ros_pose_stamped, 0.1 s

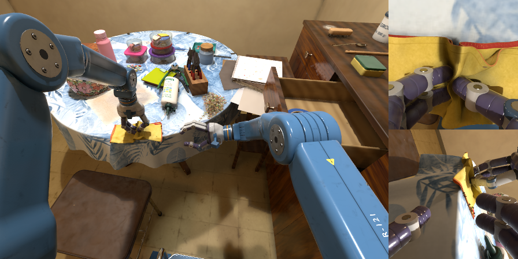R 599 113 769, -9 97 -21, 25 23 94, 45, tips 0 -32 145, 12 31 146, -12 31 146. L 604 311 775, 0 4 -100, 22 -97 -4, 0, tips 0 8 142, 12 -8 144, -12 -8 144. Head 9 47. Camera 153 12 1320, 66 10 -74, 15 -99 0
right_pose: {position: {x: 0.5989, y: 0.1135, z: 0.7694}, orientation: {x: -0.068, y: -0.775, z: -0.618, w: 0.114}}
right_gripper: {position: 0.0454}
right_thumb: {thumb_x: 0.0000, thumb_y: -0.0318, thumb_z: 0.1454}
right_index: {index_x: 0.0115, index_y: 0.0306, index_z: 0.1465}
right_middle: {middle_x: -0.0115, middle_y: 0.0306, middle_z: 0.1465}
left_pose: {position: {x: 0.6042, y: 0.3112, z: 0.7749}, orientation: {x: -0.994, y: -0.110, z: -0.003, w: 0.018}}
left_gripper: {position: 0.0000}
left_thumb: {thumb_x: 0.0000, thumb_y: 0.0075, thumb_z: 0.1421}
left_index: {index_x: 0.0115, index_y: -0.0081, index_z: 0.1443}
left_middle: {middle_x: -0.0115, middle_y: -0.0083, middle_z: 0.1442}
head: {pan: 0.150, tilt: 0.819}

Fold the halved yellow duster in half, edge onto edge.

right_pose: {position: {x: 0.5997, y: 0.1136, z: 0.7688}, orientation: {x: -0.069, y: -0.775, z: -0.618, w: 0.114}}
right_gripper: {position: 0.0457}
right_thumb: {thumb_x: 0.0000, thumb_y: -0.0323, thumb_z: 0.1454}
right_index: {index_x: 0.0115, index_y: 0.0308, index_z: 0.1464}
right_middle: {middle_x: -0.0115, middle_y: 0.0308, middle_z: 0.1464}
left_pose: {position: {x: 0.6044, y: 0.3111, z: 0.7714}, orientation: {x: -0.994, y: -0.109, z: -0.002, w: 0.017}}
left_thumb: {thumb_x: 0.0000, thumb_y: 0.0009, thumb_z: 0.1392}
left_index: {index_x: 0.0115, index_y: -0.0026, index_z: 0.1424}
left_middle: {middle_x: -0.0115, middle_y: -0.0014, middle_z: 0.1420}
head: {pan: 0.148, tilt: 0.820}
